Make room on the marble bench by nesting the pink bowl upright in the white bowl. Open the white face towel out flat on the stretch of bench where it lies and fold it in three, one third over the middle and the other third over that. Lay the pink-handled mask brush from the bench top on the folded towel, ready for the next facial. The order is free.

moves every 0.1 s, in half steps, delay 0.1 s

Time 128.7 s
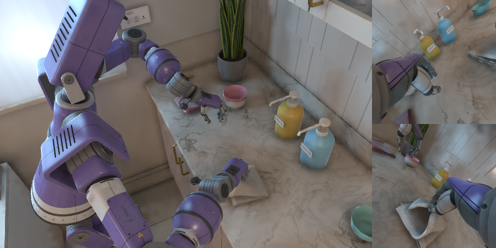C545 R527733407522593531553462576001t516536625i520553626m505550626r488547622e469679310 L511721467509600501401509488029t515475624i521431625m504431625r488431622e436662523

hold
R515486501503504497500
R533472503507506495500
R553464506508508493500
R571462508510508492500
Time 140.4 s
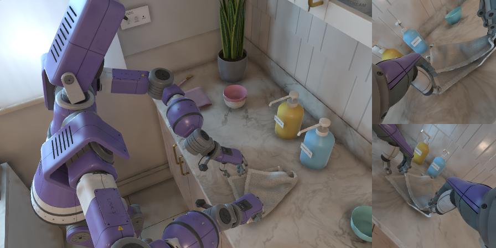C545 R533734371521597515577474558000t515536626i523548625m504549626r487547622e461657301 L524744415509600501401509488029t515475624i521431625m504431625r488431622e461685477

L496524489e490534489
L499516496e492524495
L498512501e490520497
L501506502e493514498
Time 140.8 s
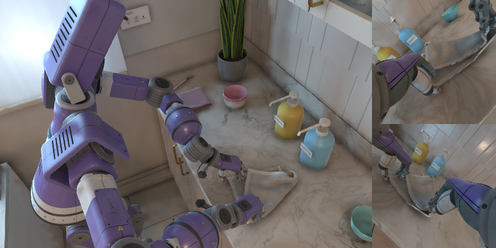C545 R533734371521597515577474558000t515536626i523548625m504549626r487547622e461657301 L523748413509600501401509489029t515475624i521431625m504431625r488431622e459690476

hold
hold
hold
Lt500497500i500503500m500503500r500503500
Lt500495500i500505500m500505500r500505500
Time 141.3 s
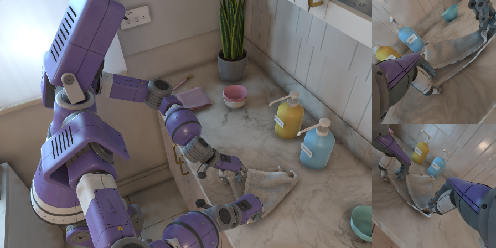C545 R533734371521597515577474558000t515536626i523548625m504549626r487547622e461657301 L523748413509600501401509488029t515475624i521431625m504431625r488431622e458691476

Li500505500m500505500r500505500
Lt500495500i500505500m500505500r500505500
Lt500495500i500506500m500505500r500505500
Lt500495500i500506500m500506500r500505500
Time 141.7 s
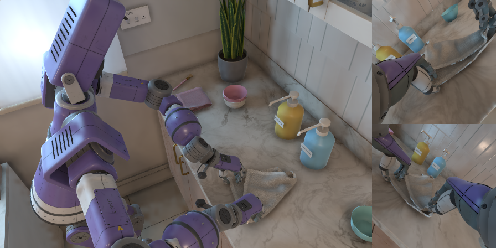C545 R533734371521597515577474558000t515536626i523548625m504549626r487547622e461657301 L523748413509600501401509488019t515471625i521437626m504437626r488437622e458691476

Lt500494500i500506500m500506500r500505500
Lt500494500i500506500m500506500r500505500
Lt500494500i500507500m500506500r500505500
Lt500494499i500507499m500506499r500505500
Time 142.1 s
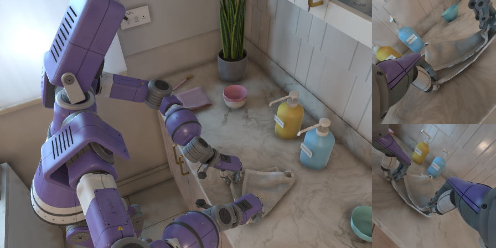C545 R533734371521597515577474558000t515536626i523548625m504549626r487547622e461657301 L524748413509600501401509488007t515465625i521444626m504443626r488444622e458691476

Lt500493499i500508498m500507499r500506500
Lt500493499i500507498m500507499r500506500
Lt500497499i500505499m500505499r500505500
Lt500490497i499506498m500504498
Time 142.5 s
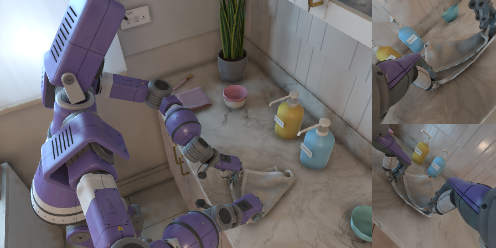C545 R533734371521597515577474558000t515536626i523548625m504549626r487547622e461657301 L524748413509600501401509488001t515464626i522447626m504448627r487451622e458691475

Lt501484495i499510497m501506497
Lt501479493i498512495m501507496
L498502501
L498496501
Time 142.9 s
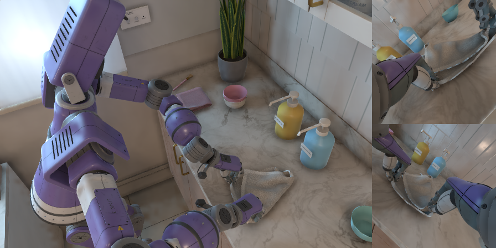C545 R533734371521597515577474558000t515536626i523548625m504549626r487547622e461657301 L524748413509600501401509488001t515464626i521449626m504448626r488453622e458691476

L498486501e496506501
L500476500e494510502
L500470500e496504501
R500500500 L500472500
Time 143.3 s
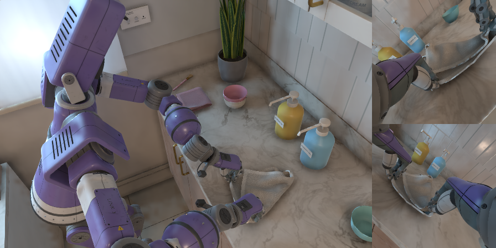C545 R533734371521597515577474558000t515536626i523548625m504549626r487547622e461657301 L523745413509600501401509488000t514464626i520449626m504448626r488453622e458692476

L500478500
hold
hold
hold
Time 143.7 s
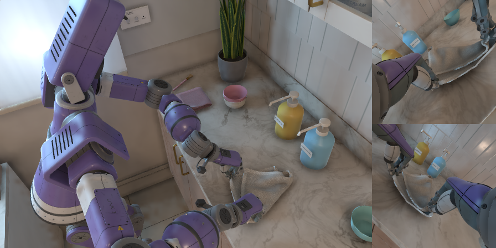C545 R533734371521597515577474558000t515536626i523548625m504549626r487547622e461657301 L523741413509600501401509488000t514464626i520449626m504448626r488453622e458691476

R513484512501500497500 L509482512501500497500
R525466527 L518460525502500493500
R538448541503500497500 L528438541500500489500
R544438550503500497500 L532428548500500487500
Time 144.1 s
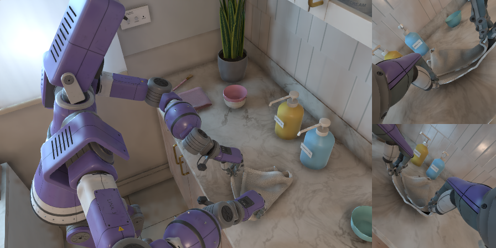C545 R536730374522596516577473558000t515536626i523548625m504549626r487547622e462659302 L526736416512599502401512489000t514464626i520449626m504448626r488453622e458688480

R550432554503500497500 L536422553502500487500e505460543
R549434552503500497500 L536424551502500487500e504458541
R549434552502500495500 L536424551503500484500e501460538
R549430552502500495500 L536422551503500484500e496462536
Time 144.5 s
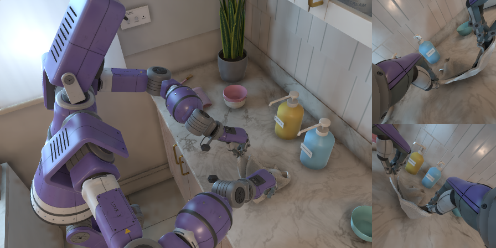C545 R546717385524595518576470557000t515536626i523548625m504549626r487547622e469667307 L533720427521598502403521489000t514464626i520449626m504448626r488453622e459680489

R550432554502500495500 L536420553501500485500m500506497e496462536
R550436554504500494500 L537424555502500487500
R550440556504500494500 L539430556502500487500
R553436557504502492500 L543428559502500487500
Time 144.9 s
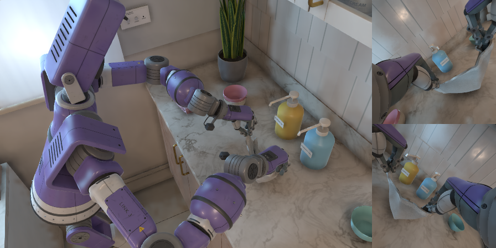C545 R558701398527594521575466557000t515536626i523548625m504549626r487547622e479675316 L542702439533594504406533489000t514464626i520449626m504449626r488453622e458673495

R553442559504502492500e554510561 L544436563500500489500
R556442561505500492500e552504566 L545438566501500491500
R555444559505500492500 L545442565501500491500
R550446556506500494500 L544442563501500491500t502480493
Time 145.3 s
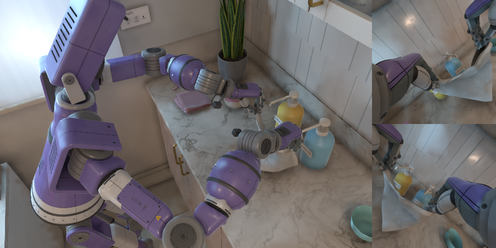C545 R567690409531592523574461556000t515536626i523548625m504549626r487547622e490676330 L550691451538592504408538490000t514464626i520449626m504449626r488453622e456667500

R540458547504500494500 L536454553502500493500
R532464535504500494500 L527462539500500494500
R517482517 L513482519
L504494505
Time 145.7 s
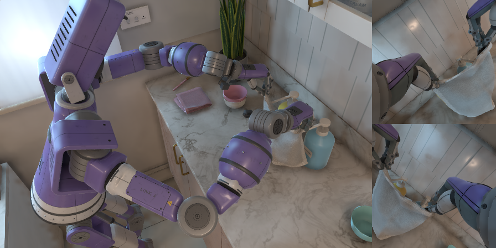C545 R575682418534590526572457554000t515536626i523548625m504549626r487547622e496675339 L557682461542590504410543490000t514464625i520449626m504449626r488453622e456663501

L500500500
hold
hold
hold
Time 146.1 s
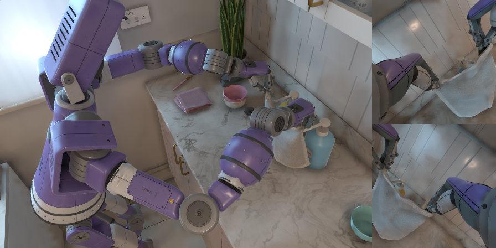C545 R576682418535590526572457554000t515536626i523548625m504549626r487547622e496675339 L558681461543590504410543490000t514464625i520449626m504449626r488453622e456664501

hold
hold
hold
hold
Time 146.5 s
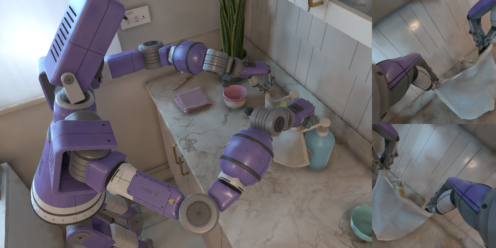C545 R576682418535590526572456554000t515536626i523548625m504549626r487547622e495675339 L557682461543590505410543490000t514464625i520449626m504449626r488453622e456664501

hold
hold
hold
hold
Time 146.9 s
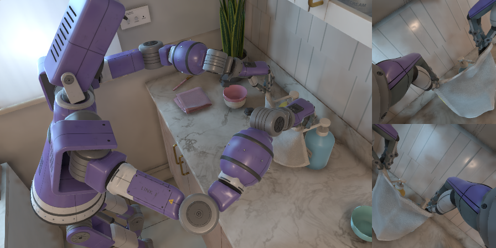C545 R576682418535590526572456554000t515536626i523548625m504549626r487547622e495675339 L557682461543590505410543490000t514464625i520449626m504449626r488453622e456664501

hold
hold
hold
hold
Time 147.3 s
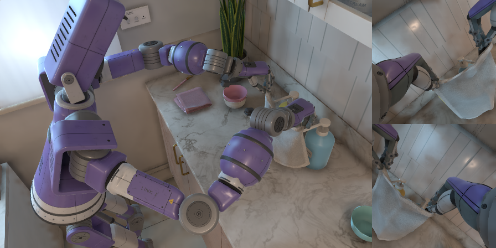C545 R576682418535590526572457554000t515536626i523548625m504549626r487547622e495675339 L557682461543590505410543490000t514464625i520449626m504449626r488453622e456664501

hold
hold
hold
hold
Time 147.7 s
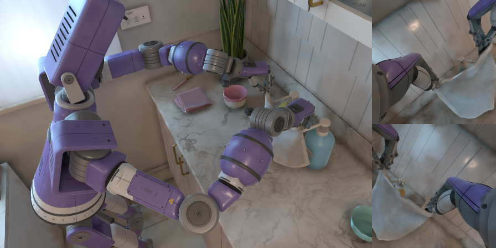C545 R576682418535590526572456554000t515536626i523549625m504549626r487547622e495675339 L557682461543590505410543490000t514464625i520449626m504449626r488453622e456664501

hold
hold
hold
hold
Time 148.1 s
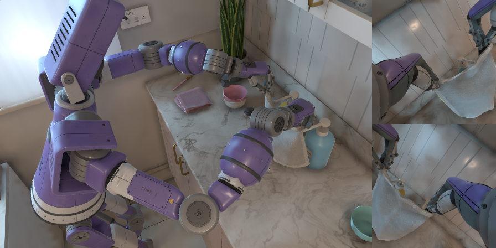C545 R576682418535590526572456554000t515536626i523549625m504549626r487547622e495675339 L557682461543590505410543490000t514464625i520449626m504449626r488453622e456664501

hold
hold
R483512493499508503500 L483514493501500502500e495500510
R463528486498514505500 L463530486499500504500
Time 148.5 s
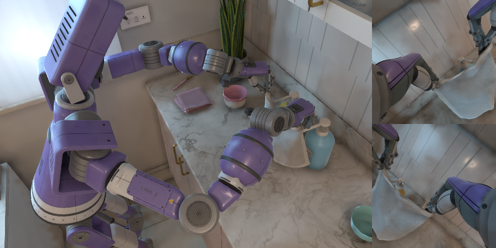C545 R576682418535590526572457554000t515536626i523549625m504549626r487547622e495675339 L557682461543590505410543490000t514464625i520449626m504449626r488453622e455663502

R443546478496522506500 L443546478500502506500
R437552472495524508500 L437552472499504509500
R435566473495524510500 L435564473500504513500
R440568475496522512500 L440568475498502513500
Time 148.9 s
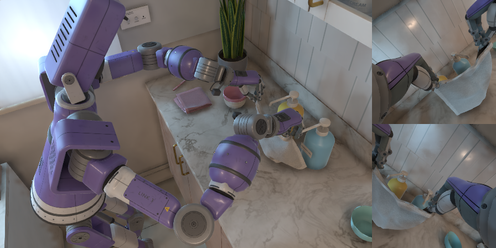C545 R564691413534592518582462543000t515536626i523549625m504549626r487547622e490679331 L546691456538592504408538491000t514464625i520449626m504449626r488453622e452669506

R442572476496520512500 L442570476498502513500e485528512
R442570476497520514500 L443570478498502513500e486526509
R442572476497520514500 L443570478498502513500e488528507
R445570477496518512500 L444570476498502513500e486532503
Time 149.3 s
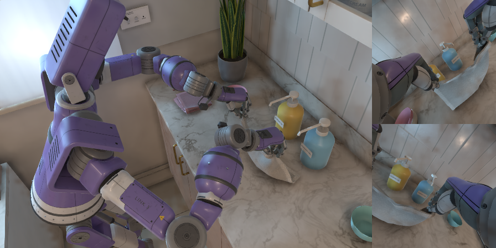C545 R550708407527596511591471530000t515536626i523548625m504549626r487547622e485683326 L532707450529596502405529492000t514464626i520449625m504449626r488453622e449675508

R445572477496518512500 L445572477500502513500e487534500
R447570477496520512500 L445570477500502513500i500510496e487534500
R444576476497520514500 L443574478498502513500e487536498
R444572476497520514500 L443570478498502513500
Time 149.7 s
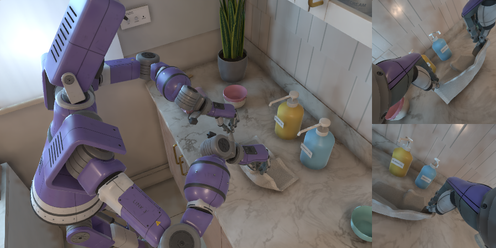C545 R540721403521598506596478519000t515536625i523548625m504549626r487547622e481687323 L522721446521598502403521493000t515464626i520450625m504449626r488453622e446683508

R444570476496520512500 L445570477498502513500
R445570477496518512500 L444572476500502513500
R449562478498516511500 L449562478500502511500
R456552480499512509500 L455550480500502511500e490524495
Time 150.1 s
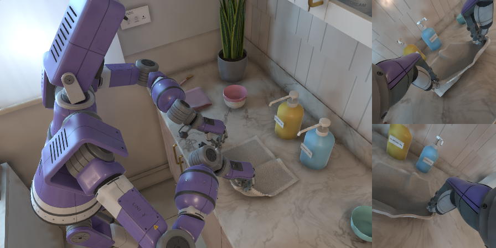C545 R529735397513599501599487507000t515536625i523548625m504549626r487547622e477690321 L510735442513599501401513494000t515465626i521450625m504450626r488453622e443691507

R460544483499510509500 L458544483499502509500e492518496
R462540484498508507500e497492492 L460540485501502508500
R470532488498506507500e508476493 L468532488500500506500
R479522490499506504500e513472495 L478522491
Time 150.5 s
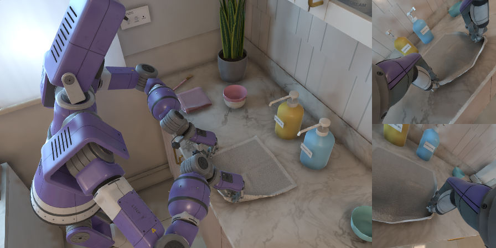C545 R520745394507600500600493500000t515536625i523548625m504549626r487547622e475689320 L501744438507600501400507495000t515465626i521450625m504450626r488453622e441694506

R487512494e508482497 L487514494499500503500
Re504492499 L495506498
hold
R500502500
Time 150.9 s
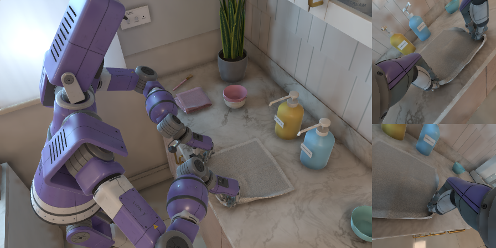C545 R518746393506600500600494498000t515536625i523548625m504549626r487547622e477687319 L499746437506600500400506495000t515465626i521450625m504450626r488453622e441695506

hold
Rt502516495i498495498m500498498r500503500 Lt502484495i500506498m500501499r500497500
R499500498t501501498i499509501m500511500r500512501 Lt501498498i501490502m500490500r499488501
Rt501486499i499522501m500523500r499521501 L497498499t500513499i500479501m500477501r499477502
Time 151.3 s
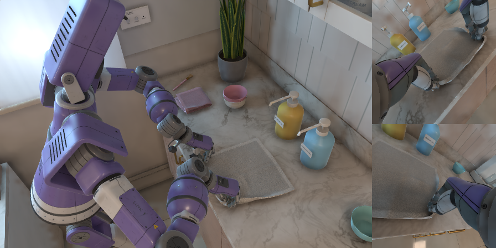C545 R518746393506600500600494498000t514536625i522550625m504551625r487551622e477687319 L499746437506600500400506495001t515464625i521449626m504447625r487448622e441695506

R501500497t501481499i500525501r500521500 Lt500518499i500476501m501482500r500478500
R501498497i499520499m500515500r501513499 Lt500518500i500481499m500485500r501486499
R501498496i499511499m500508500r501510499 L498498501t500509500i500491498m500493499r501491498
R501498491i500504499 L496494499t500503500
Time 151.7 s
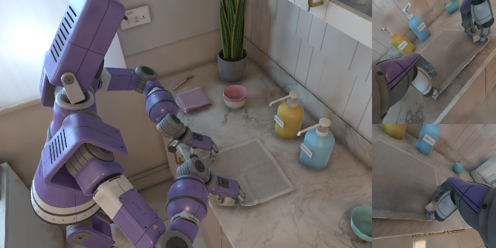C545 R518746392506600500600494498042t515518624i521575626m504574626r487573622e476686319 L499746437506600500400506495042t515482624i521424626m504425626r488426622e441695506

R500496483 L492490496
R503486478 L490484497
R506476475 L491478499
R508468476 L492472503
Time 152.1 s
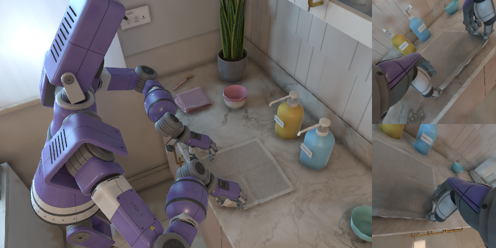C545 R519744388506600500600494498044t515517624i521576625m504576626r487577622e475682315 L497743437506600500400506495044t515483624i521424625m504424625r488423621e441694506

R508464480 L492470503
R505468485 L492474503
R506474487 L494480502
R503486490 L496488501
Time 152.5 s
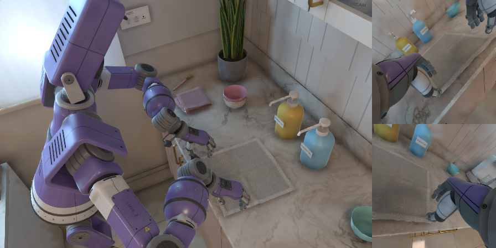C545 R520737384506600500600494498044t515517624i521576625m504576626r487577622e473677312 L495737437506600500400506495044t515483624i521424625m504424625r488423621e441692507

hold
hold
Rt500501500i500499500m500498499r500499500 L500502500t500498500
R494508502500504500500t500505500i500495500m500494499r500495500 L500510500499502498500t500493500i500505500m500505500r500505500
R487518505499508498500t500505500 L497520499t500494500
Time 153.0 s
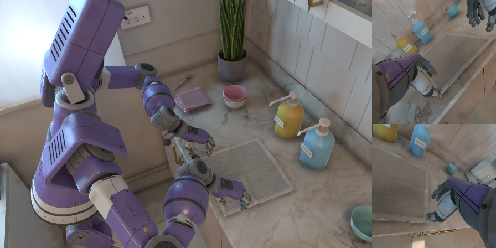C545 R520736384506600500600494498043t515517624i521576625m504575625r487576622e473677312 L495737437506600500400506495043t515482624i521424625m504424625r488423621e441692508

R479530506501514497500t500505500i500495500m500495500r500494500 L494532500501504497500t500495500i500505500m500505500r500505500
R477536506501516497500t500504500i500496500r500497500 L493536498501504497500i500501500m500501500r500504500e490512502
R479534508499514498500t500502500i500498500m501500500e525504521 L494534500t500494499i500503500m500501500e492510503
R485528505499512498500t501507499i500495499m500498500e543472525 L497524499499502498500t500499500i500501500
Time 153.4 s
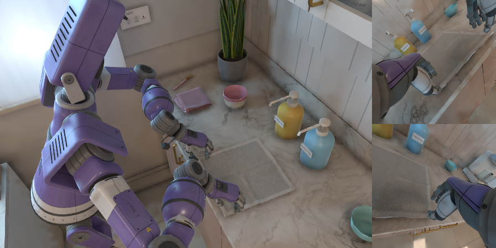C545 R516743385507600500599493488031t515523624i521569625m504569625r488570622e475681315 L494743437507600500400507498031t515476625i521429625m504429625r488430621e439695508

R491520503499510498500t500501500i500499500m500500501e548454527 L497520499499502498500t500495499i500504500m500502500
R492520501500506500500i500501500e539460526 L497516499t500502500i500501500
R495518498e529468521 L500514500
R497518497m500500499e521480516 L500514500i500499500
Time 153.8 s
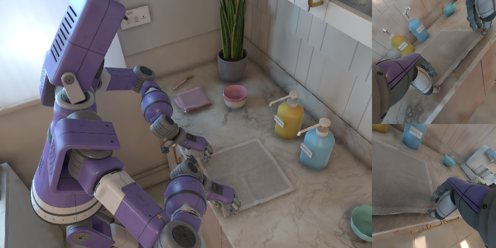C545 R514747386509600499598491483028t515525624i521568625m504569626r488570622e483673320 L494747437508600500400508499026t515473624i521432625m504431625r488431621e438697508

R499510498e515482512 L500510500
R499506498 L500506500
hold
R499506498498500501500
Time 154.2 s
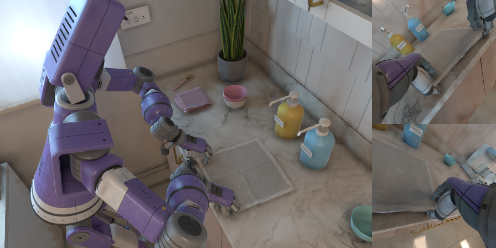C545 R514748385509600499598491483029t515525624i521569625m504569625r488570622e485671322 L494748437508600500400508499028t515475624i521431625m504431625r488431621e437697508

hold
Lt500501501
Rt499500500i500499500m500499500r500498500 Lt500500501i500501500m500501500r500501500
Rt499504500i500496500m500496500r500494500 Lt500496500i500505500m500505500r500504500
Lt500495500r500504500
Ri500495500m500496500r500494500 Lt500495500i500505500m500505500r500504500
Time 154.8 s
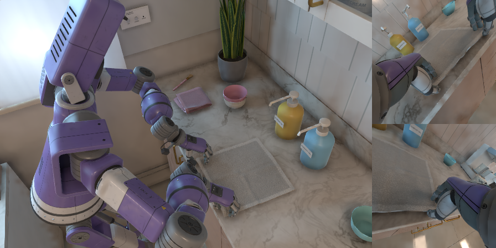C545 R514748385509600499598491483026t515526624i521567625m504567625r487566622e485671322 L494748437508600500400508499025t515474625i521434625m504434625r488433621e438697508

Rt500504500i500495500m500496500r500494500 Lt500495500i500505500m500505500r500504500
Rt500504500i500495500m500496500r500494500 Lt500495500i500505500m500505500r500504500
Rt500505500i500495500m500496500r500494500 Lt500494500i500505500m500505500r500504500
Rt500505500i500495500m500496500r500494500 Lt500494500i500506500m500505500r500504500
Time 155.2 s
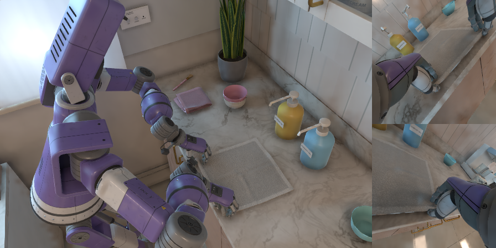C545 R514748385509600499598491483018t515528624i521561625m504562625r487559622e485671322 L494748437508600500400508499015t515469625i521440626m504440625r488438621e438697508

Rt500505500i500495500m500496500r500494500 Lt500493500i500506500m500505500r500504500
Rt500506500i500494500m500496500r500494500 Lt500493500i500506500m500505500r500504500
Rt500506500i500494500m500496501r500494499 Lt500493499i500507499m500505499r500505500
Rt500507499i500493499m500496500r500495499 Lt500492499i500507498m500506499r500505500
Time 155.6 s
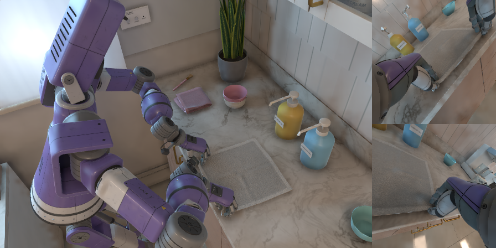C545 R514748385509600499598491483008t516533625i521555626m504557625r487551622e485671322 L494748437508600500400508499003t515463625i521446626m504445626r488443621e438697508

Rt499507500i500493499m500495500 Lt500491499i500507498m500506500r500505500
Rt499507500i500494499m500495500 Lt500495499i499503499m500505500r500505500
Rt499507499m500495500 Lt500493498i499503499m500502499r500506500
Rt499504499m500495500 Lt501487496i499507498m501504498
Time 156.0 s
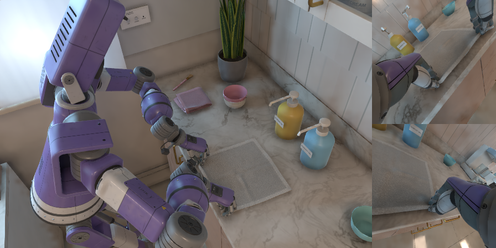C545 R514748385509600499598491483000t516537626i522551626m504552626r487547621e485671322 L494748437509600500400509499000t515463626i521447626m503449627r488450622e438697508

Rt500508497i499495498m500499499 Lt502481493i499510496m501505497
Rt500514496i498492497m500498498 Lt502479493i499512496m501506497
Rt501520494i498490496m500497498
Rt501521493i498489496m500496498
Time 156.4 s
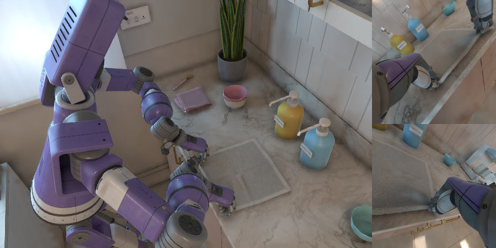C545 R514748386509600499598491483000t515537626i521549625m504550625r487547621e485671322 L494748437509600500400509499000t515462626i522448626m504448626r488453622e438697508

hold
R502498499 L503496501t501479493
R506488500 L505486502
R509480501 L510478503
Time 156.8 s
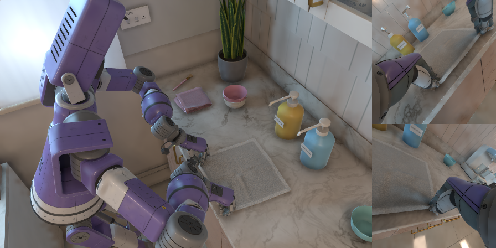C545 R515747386509600499598491483000t514538626i520550626m503550625r487547621e485671322 L495746437508600500400508499000t515462626i522448626m504448626r488453622e438697508

R510476503 L510476503
R505486502 L505484502
hold
hold
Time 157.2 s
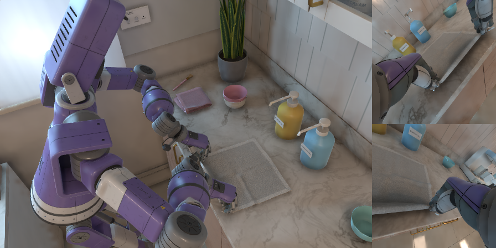C545 R516744386509600498598491483000t514538626i520550626m503550625r487547621e485669321 L496744437508600500400508499000t515462626i522448626m504448626r488453622e439695508

hold
R508488504 L510488503
R518474508 L521474505
R533462514 L534460511
R540460515 L543458514e518466504
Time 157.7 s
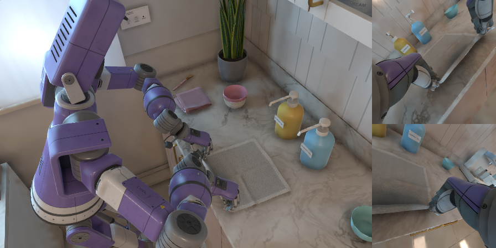C545 R519740388509600498598491483000t514538626i520550626m503550625r487547621e486668322 L499739439508600500400508499000t515462626i522448626m504448626r488453622e440692508

R552464520 L553464517e518466502
R554476521499500498500 L558476519499500498500e515474499
R561488522 L564486524501500496500
R559498523501500496500 L561498522
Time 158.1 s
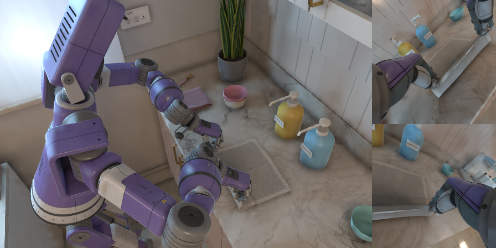C545 R530734392509600498598491483000t514538626i520550626m503550625r487547621e489665326 L511734443509600500400509499000t515462626i522448626m504448626r488453622e444687508

R561508522 L563508522501500496500
R559518521499500496500 L561518521
R554532519499500496500 L552534520501500496500
R544540516501500496500 L545542518500500494500
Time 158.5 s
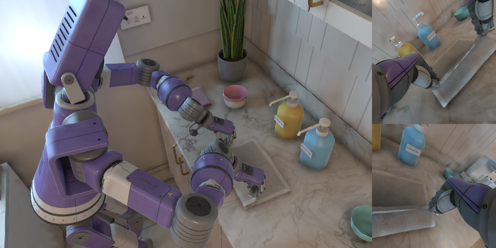C545 R544739397512599498598488482000t514538626i520550626m503550625r487547621e494667333 L524738447512599500401512499000t515462626i522448626m504448626r488453622e446687506

R529540511501500496500 L529544511e501514491
R515532505e509510518 L515534505
R505520502 L505518502
L501508502
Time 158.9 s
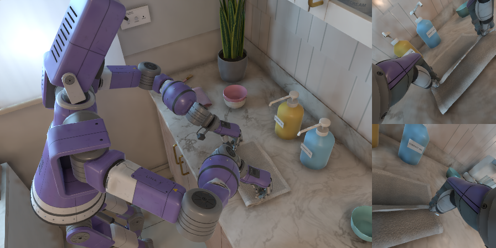C545 R547744398513599498597486482000t514538626i520551626m503550625r487547621e496670337 L528744449513599500401513499000t515462626i522448626m504448626r488453622e446690504

R500500500499500498500
hold
L500500500
hold
